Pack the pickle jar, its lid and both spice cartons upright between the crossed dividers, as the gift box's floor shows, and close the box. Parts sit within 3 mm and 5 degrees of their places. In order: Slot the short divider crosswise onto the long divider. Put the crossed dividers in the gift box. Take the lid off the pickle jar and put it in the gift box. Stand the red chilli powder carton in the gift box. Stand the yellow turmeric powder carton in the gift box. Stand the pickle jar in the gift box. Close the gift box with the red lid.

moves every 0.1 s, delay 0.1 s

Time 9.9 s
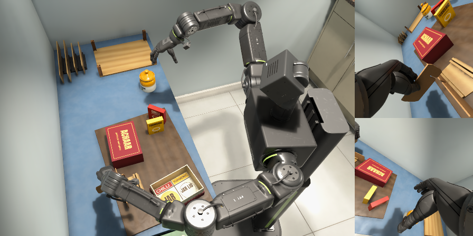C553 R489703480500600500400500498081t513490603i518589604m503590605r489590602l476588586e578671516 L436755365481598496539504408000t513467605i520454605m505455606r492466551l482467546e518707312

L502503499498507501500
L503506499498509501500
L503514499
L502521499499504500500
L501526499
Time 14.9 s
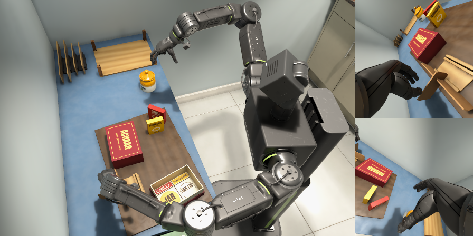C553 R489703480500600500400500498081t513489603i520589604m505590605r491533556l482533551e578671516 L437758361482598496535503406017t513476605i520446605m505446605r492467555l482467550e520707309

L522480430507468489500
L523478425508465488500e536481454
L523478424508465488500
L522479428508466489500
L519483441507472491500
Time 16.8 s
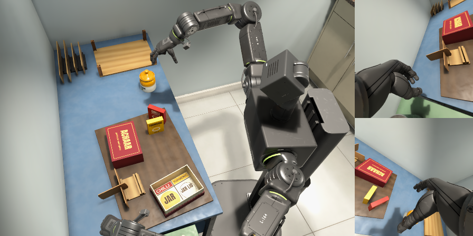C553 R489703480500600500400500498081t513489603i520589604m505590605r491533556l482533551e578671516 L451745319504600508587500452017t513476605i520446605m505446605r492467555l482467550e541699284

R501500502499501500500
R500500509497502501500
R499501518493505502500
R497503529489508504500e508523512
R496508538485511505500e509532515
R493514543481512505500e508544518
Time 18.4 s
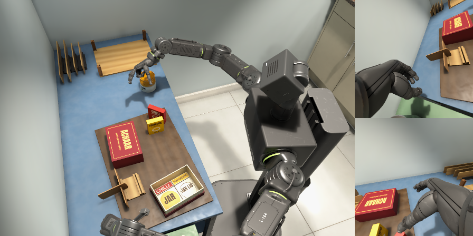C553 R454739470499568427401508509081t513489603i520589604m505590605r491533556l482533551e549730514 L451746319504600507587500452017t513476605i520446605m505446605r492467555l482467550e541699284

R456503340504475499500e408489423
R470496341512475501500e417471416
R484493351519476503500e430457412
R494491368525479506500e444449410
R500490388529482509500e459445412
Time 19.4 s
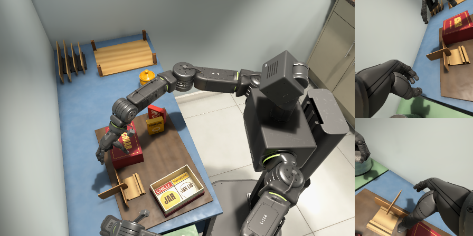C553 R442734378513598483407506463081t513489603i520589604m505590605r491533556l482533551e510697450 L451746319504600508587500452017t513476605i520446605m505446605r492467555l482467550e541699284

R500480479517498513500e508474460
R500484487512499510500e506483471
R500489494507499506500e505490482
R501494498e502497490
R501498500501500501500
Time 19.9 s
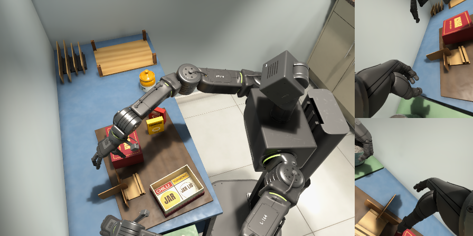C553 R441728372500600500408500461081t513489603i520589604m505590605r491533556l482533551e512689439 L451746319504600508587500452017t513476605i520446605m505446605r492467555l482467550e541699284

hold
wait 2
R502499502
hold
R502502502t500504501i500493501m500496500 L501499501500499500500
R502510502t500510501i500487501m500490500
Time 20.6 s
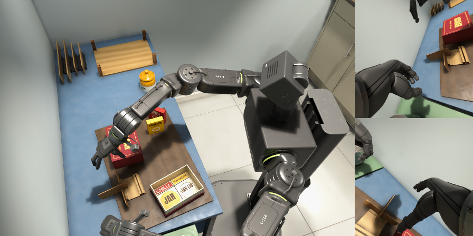C553 R441728372500600500408500461081t513490603i520587605m505589605r491533556l482533551e512689439 L451746319504600508588500452017t513476605i520446605m505446605r492467555l482467550e541699284

R502523502t500511501i500486501m500488500 L501499502
R502541502t500513500i500488500m500488500
R503555502t500512500i500489500m500488500
R503564502t500512500i500489500m500488500e494529503 L500499502
R503562502t500513500i500489500m500488500e496527501
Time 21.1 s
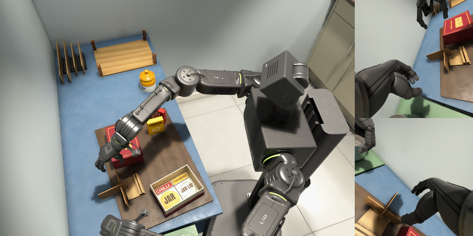C553 R441742373500600500408500461051t513507605i520569606m505572605r491533556l482533551e510697441 L451746319504600508588500452017t513476605i520446605m505446605r492467555l482467550e541699284

R503550502t500512500i500488500m500488500
R502534502t500510500i500494500m500488500 L502499501
R502517501t500508500i500494500m500495500
R502507501t500503500m500495500
Rt500500499i500498500m500499500
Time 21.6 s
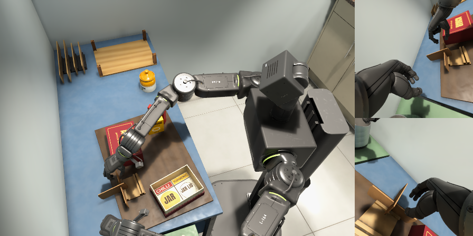C553 R441759373500600500408500461022t513522605i520556606m505557605r491533556l482533551e509703441 L451746319504600508588500452017t513476605i520446605m505446605r492467555l482467550e541699284

Rt501508498i500495499m500494499r500500499l501500498
Rt500501500i500499500m500499500r500501500l501500499
Rt500506499i500496499m500497499r500500499
Rt499498501i500502500m500501500r500500501
R502498502m500501500
R503498502 L501499502
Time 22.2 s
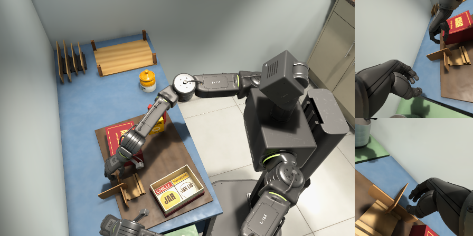C553 R441759373500600500408500461014t513526604i520552605m505553605r492533555l482533550e509703441 L451746319504600508588500452017t513476605i520446605m505446605r492467555l482467550e541699284

hold
R502498502
hold
hold
hold
R501505501
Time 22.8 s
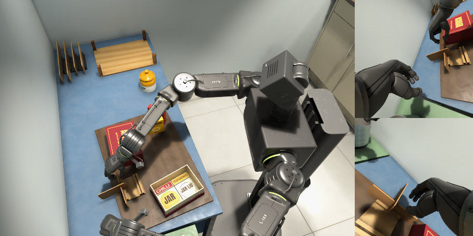C553 R442759373500600500408500461017t512524604i520554605m505554605r492533556l482533550e509703442 L451746319504600508588500452017t513476605i520446605m505446605r492467555l482467550e541699284

R501512501
R501522500
R501528500
R501529500
R501526500
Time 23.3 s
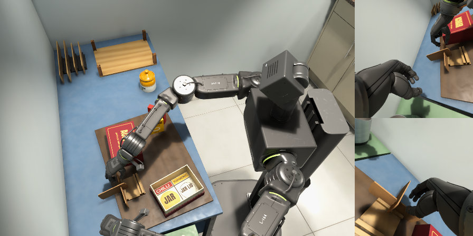C553 R441766373500600500408500461017t512524604i520554605m505554605r492533556l482533550e509708441 L451746319504600508588500452017t513476605i520446605m505446605r492467555l482467550e541699284

R501520500500499501500
R502515501 L502498501
hold
R502504502
hold
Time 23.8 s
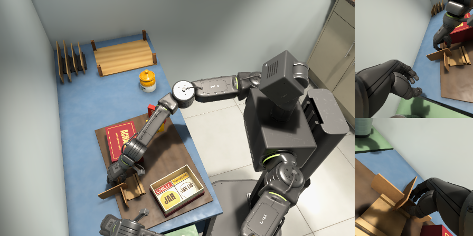C553 R441773373500600500408500460017t512524604i520554605m505554605r492533556l482533550e509712440 L451746319504600508588500452017t513476605i520446605m505446605r492467555l482467550e541699284

hold
hold
Rt500503500i500498500m500498500
Rt500505500i500495500m500495500
Rt500505500
Rt500505500i500495500m500495500
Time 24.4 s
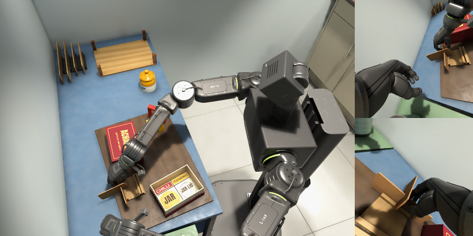C553 R441774373500600500408500460011t513527605i520551605m505551605r492533556l482533550e509712440 L451745319504600508588500452017t513476605i520446605m505446605r492467555l482467550e541699284

R501499501t500505500i500495500m500495500
Rt500505500i500495500m500495500
Rt500505500i500495500m500495500
Rt500502500m500499500
Rt501506498i499498499m500498499r500500499
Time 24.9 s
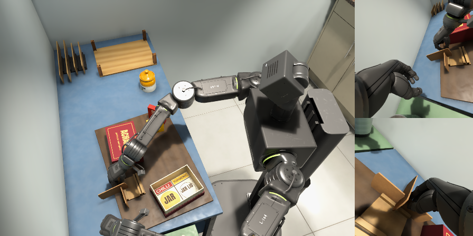C553 R441774373500600500408500460000t513532605i520545606m506545606r492533556l482533550e509712440 L451745319504600508588500452017t513476605i520446605m505446605r492467555l482467550e541699284

Rt501508497i499497498m499497498r500500497l500500498
R502499501
R502496501t501509497i499495498m500495498
R502490501i499495499m500495498r500500498l501500498
R501477501r500500498
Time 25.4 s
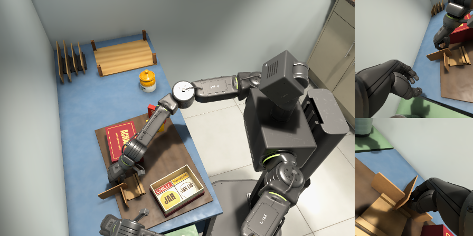C553 R441773373500600500408500460000t513533605i520545605m505545605r492533553l482533548e509711440 L451746319504600508588500452017t513476605i520446605m505446605r492467555l482467550e541699284

R502464502e500481503
R504452502499498500500r500500498l500500498e501473508
R509449501499493500500
R517458502499485501500
R526472502498477501500
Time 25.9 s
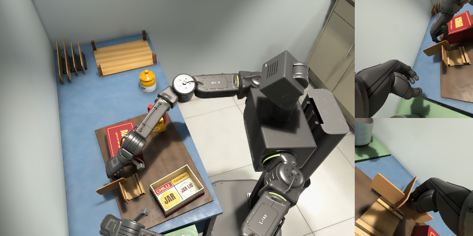C553 R442758373499600499410499457000t513533605i520545606m505545605r492533550l482533545e509702445 L451745319504600508588500452017t513476605i520446605m505446605r492467555l482467550e541699284

R533486502498469502500r500501499l500501499
R537494502497465502500
R539498502497463502500e501509531
R540499502497462501500e502514528
R541500501497462501500r500501499l500501499 Le498498502
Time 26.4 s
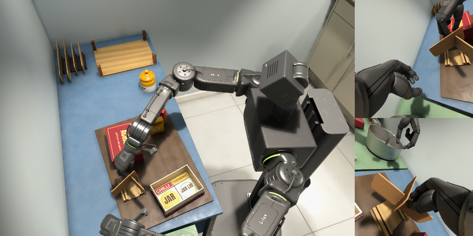C553 R456753373497600496437495422000t513533605i520545606m505545605r492534549l482534544e510702459 L451745319504600508588500452017t513476605i520446605m505446605r492467555l482467550e541699284

R541500501498462501500
R541500501498462501500
R542500500498462500500
R542500500499462500500
R543501499500462500500
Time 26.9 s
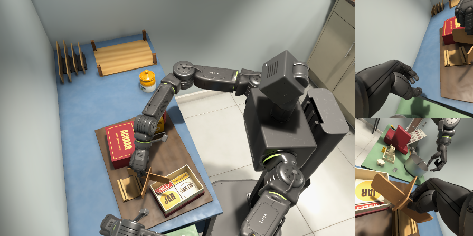C553 R472752373499600492486492401000t513533605i520545606m505545605r492535548l482535543e510710465 L451745319504600508588500452017t513476605i520446605m505446605r492467555l482467550e541699284

R543501499500461500500
R543501499500462499500e498513488
R539503499500465499500e499510489
R534505500500469499500e498509486
R525508500500478499500e499507490
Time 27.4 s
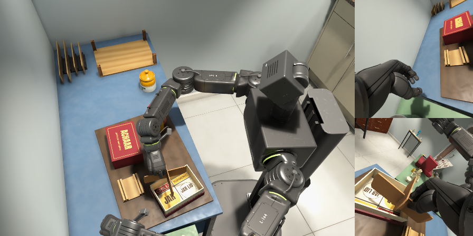C553 R489753372502600493538493408000t513533605i520545606m505545605r492535548l482535543e510715462 L451746319504600508588500452017t513476605i520446605m505446605r492467555l482467550e541699284

R516508500500486499500e499507491
hold
R504503501
R502501501
hold
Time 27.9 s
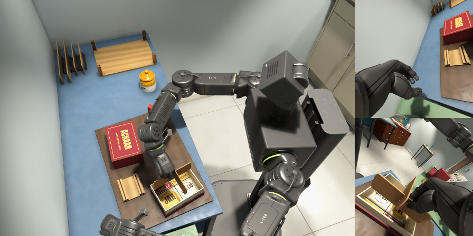C553 R494756372505600494552492415000t513533605i520545606m505545605r492535548l482535543e510717460 L451745319504600508588500452017t513476605i520446605m505446605r492467555l482467550e541699284

hold
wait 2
R500501500500500499500
R500503500
R500507500500499498500
R500510501
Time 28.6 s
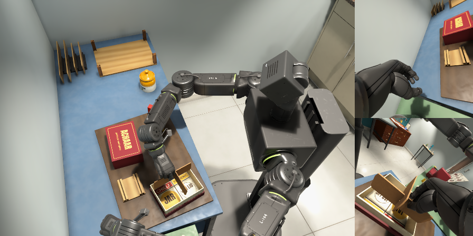C553 R494756372506600494552492415000t513533605i520545606m505545605r492535548l482535543e510718459 L451745319504600508588500452017t513476605i520446605m505446605r492467555l482467550e541699285

R500511501
R501510501
hold
hold
hold
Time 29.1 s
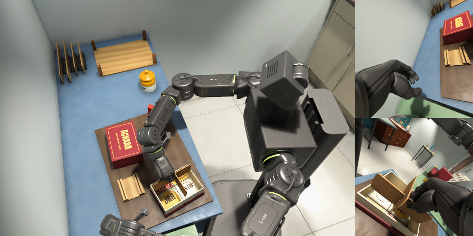C553 R494760372507600494553491416000t513533605i520545606m505545605r492535548l482535543e510720459 L451745319504600508588500452017t513476605i520446605m505446605r492467555l482467550e541699285

hold
R501500501499501500500
R501502502
R501504502
R501507502
R501511501
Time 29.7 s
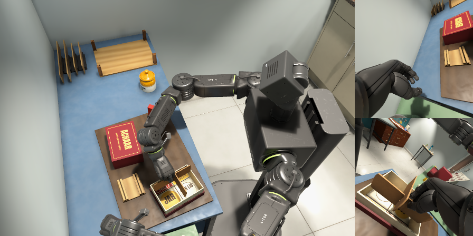C553 R494762372507600493552490415000t513533605i520545606m505545605r492535548l482535543e510721459 L451745319504600508588500452017t513476605i520446605m505446605r492467555l482467550e541699285

R501515501
R502520501
R501523501
R501524501
R501522501e502510497
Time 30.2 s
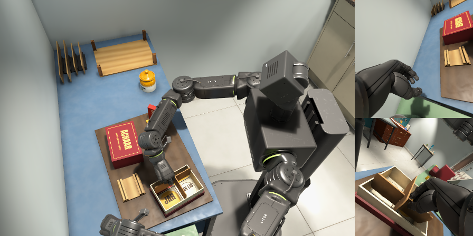C553 R494770372507600493552490415000t513533605i520545606m505545605r492535548l482535543e511726459 L451745319504600508588500452017t513476605i520446605m505446605r492467555l482467550e541699285

R501517501e501506497
R501512501
Rt500508497i499495498r499501500
hold
hold
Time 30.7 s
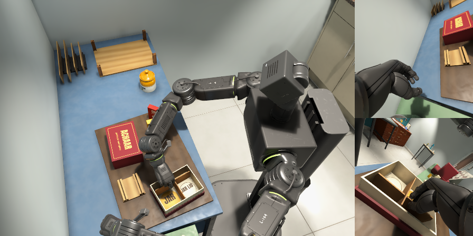C553 R494775372507600493552490415000t512533605i520544605m505544605r491536548l482535543e511727458 L451745319504600508588500452017t513476605i520446605m505446605r492467555l482467550e541699284

R501500501t500507498i499497499m500497499
Rt500502500i500499500m500499500
Rt500499500i500501500m500501500
Rt500499500i500501500m500502500
Rt500498500i500502500m500502500
Rt500498500i500503500m500503500
Rt500495500i500507500m500506500r500499501l500500501
Rr501499504l500499503
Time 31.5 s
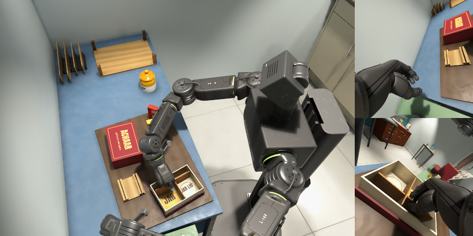C553 R494775372507600493552490415007t512529605i520548606m505548605r491535549l482535543e511727458 L451746319504600508588500452017t513476605i520446605m505446605r492467555l482467550e541699284

Ri500504500r500500503
Rr500500503l501498503
R501498501r500500503l501499503
R501494501r500500502
R501488501r500500502
